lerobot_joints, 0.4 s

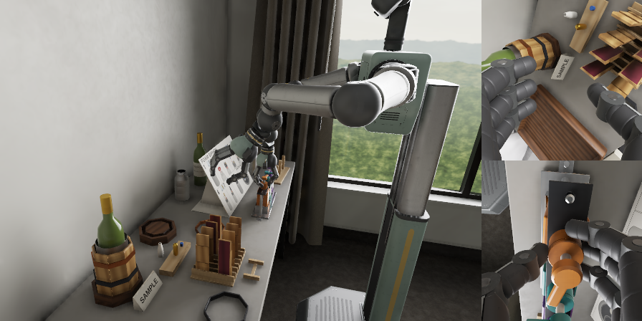R joints 72 12 -99 84 -75 -17 152, 482 -16 936, 1 0 -100, 99 16 1, 28, tips 0 -20 144, 23 12 144, 0 26 147, -23 15 145. L joints 85 72 -92 121 -66 -39 153, 565 381 1132, 59 18 -79, -73 -30 -61, 48, tips 0 34 145, 23 -32 147, 0 -32 147, -23 -32 147. Torso joints 916. Base. Camera 299 1258 1533, 21 -91 -36, -97 -24 3
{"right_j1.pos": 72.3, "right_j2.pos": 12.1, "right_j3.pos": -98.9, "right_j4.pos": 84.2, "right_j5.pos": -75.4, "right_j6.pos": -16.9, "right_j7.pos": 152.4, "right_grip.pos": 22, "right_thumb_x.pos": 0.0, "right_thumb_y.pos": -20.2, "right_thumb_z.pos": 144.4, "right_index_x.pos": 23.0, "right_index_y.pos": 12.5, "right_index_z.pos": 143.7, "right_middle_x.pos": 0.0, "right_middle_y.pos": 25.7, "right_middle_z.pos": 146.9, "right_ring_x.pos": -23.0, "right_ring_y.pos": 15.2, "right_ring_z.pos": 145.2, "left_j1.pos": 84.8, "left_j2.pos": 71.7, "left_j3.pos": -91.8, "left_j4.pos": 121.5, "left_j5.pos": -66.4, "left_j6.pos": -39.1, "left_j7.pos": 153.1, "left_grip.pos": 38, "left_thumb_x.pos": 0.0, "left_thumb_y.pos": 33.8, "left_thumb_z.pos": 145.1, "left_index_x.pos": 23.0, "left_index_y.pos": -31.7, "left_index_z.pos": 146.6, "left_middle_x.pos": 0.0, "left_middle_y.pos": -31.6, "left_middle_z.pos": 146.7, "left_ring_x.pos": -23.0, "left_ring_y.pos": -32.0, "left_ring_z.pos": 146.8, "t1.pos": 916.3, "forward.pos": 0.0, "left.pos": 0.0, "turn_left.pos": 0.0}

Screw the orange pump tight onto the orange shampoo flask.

{"right_j1.pos": 70.2, "right_j2.pos": 12.0, "right_j3.pos": -95.8, "right_j4.pos": 83.1, "right_j5.pos": -77.6, "right_j6.pos": -18.9, "right_j7.pos": 168.5, "right_grip.pos": 25, "right_thumb_x.pos": 0.0, "right_thumb_y.pos": -22.2, "right_thumb_z.pos": 144.5, "right_index_x.pos": 23.0, "right_index_y.pos": 14.5, "right_index_z.pos": 143.7, "right_middle_x.pos": 0.0, "right_middle_y.pos": 27.5, "right_middle_z.pos": 146.1, "right_ring_x.pos": -23.0, "right_ring_y.pos": 17.2, "right_ring_z.pos": 145.3, "left_j1.pos": 84.8, "left_j2.pos": 71.7, "left_j3.pos": -91.8, "left_j4.pos": 121.5, "left_j5.pos": -66.4, "left_j6.pos": -39.1, "left_j7.pos": 153.0, "left_grip.pos": 38, "left_thumb_x.pos": 0.0, "left_thumb_y.pos": 33.9, "left_thumb_z.pos": 145.1, "left_index_x.pos": 23.0, "left_index_y.pos": -31.7, "left_index_z.pos": 146.6, "left_middle_x.pos": 0.0, "left_middle_y.pos": -31.7, "left_middle_z.pos": 146.7, "left_ring_x.pos": -23.0, "left_ring_y.pos": -32.2, "left_ring_z.pos": 146.8, "t1.pos": 916.1, "forward.pos": -0.1, "left.pos": 0.0, "turn_left.pos": 0.0}
